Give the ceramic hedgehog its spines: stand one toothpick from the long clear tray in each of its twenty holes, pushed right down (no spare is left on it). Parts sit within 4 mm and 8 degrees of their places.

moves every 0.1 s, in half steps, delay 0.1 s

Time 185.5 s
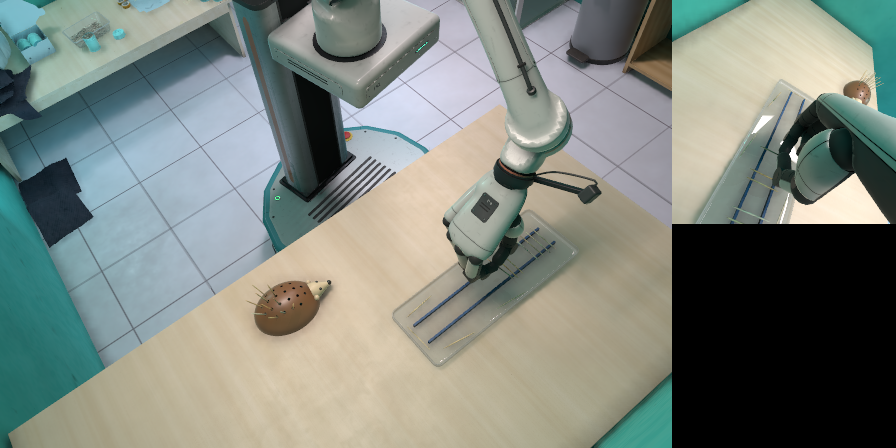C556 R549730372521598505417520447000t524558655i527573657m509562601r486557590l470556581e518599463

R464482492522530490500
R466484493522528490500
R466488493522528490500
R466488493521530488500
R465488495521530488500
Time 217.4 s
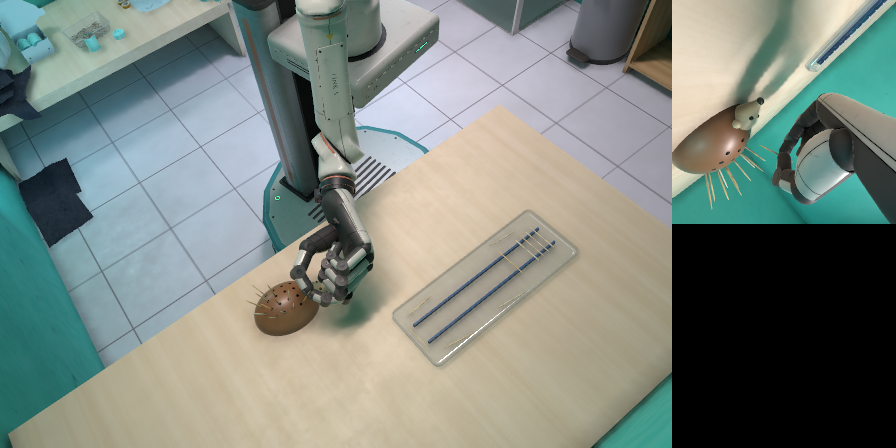C556 R466717355439500421575533442000t524558655i527573656m509561600r486558589l469556580e484601452

R499502502
R498506504
R497506505
R497506505
R498508504501502498500
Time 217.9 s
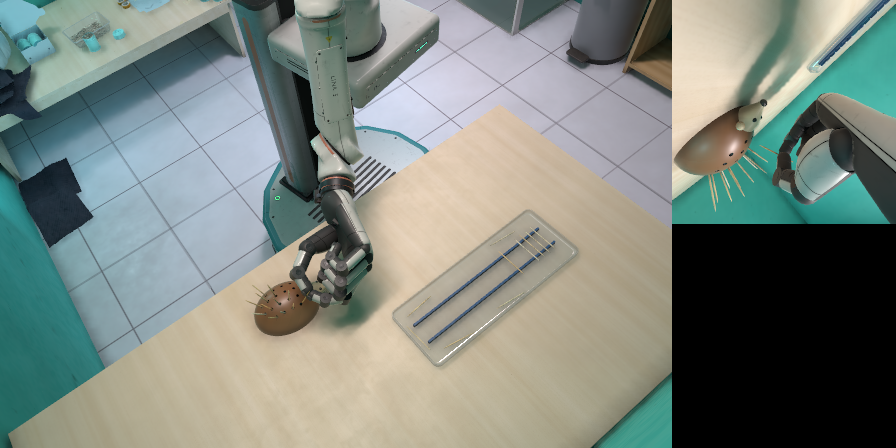C556 R466718355439500421575533442000t524558655i527573656m509561600r486558589l469556580e484602452

R497508503
R497506503t500504498
R496506505
R498504504
R498504504
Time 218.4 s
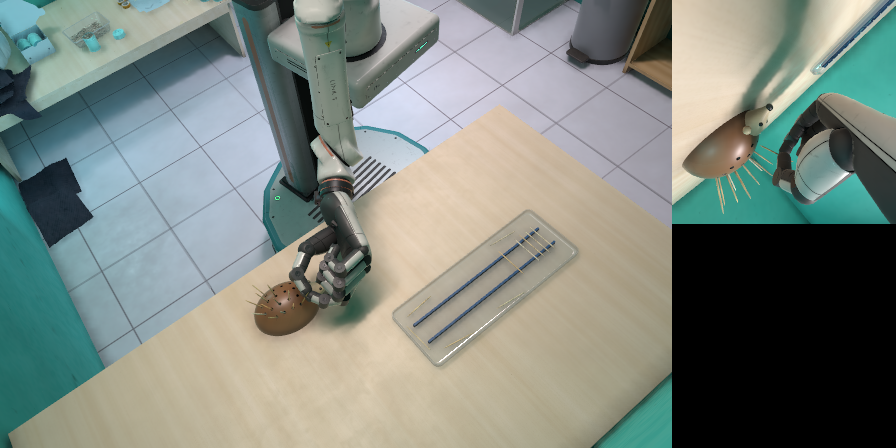C556 R465720356438501421574533442000t524558655i527573656m509561600r486558589l469556580e483603450

hold
R497502501
R497504501
R499504502
R498504504
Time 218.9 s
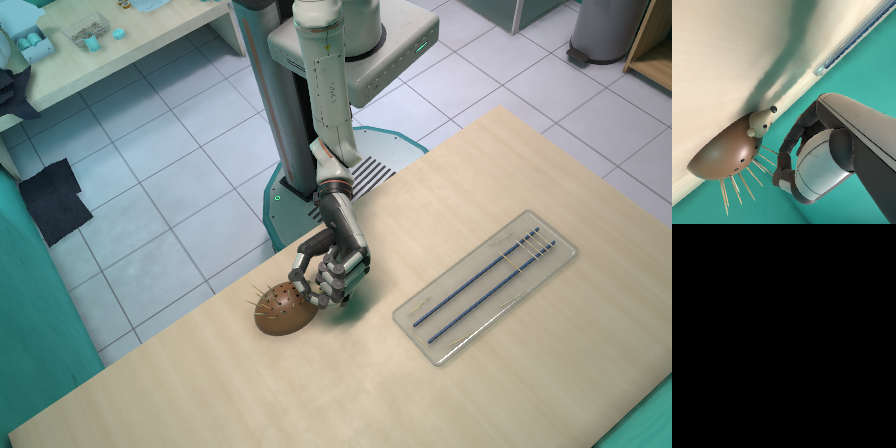C556 R465722356438501421574533442000t524558655i527573656m509561600r486558589l469556580e483604449

R497504503
R497506503
R497506501
R497506503
R497506503
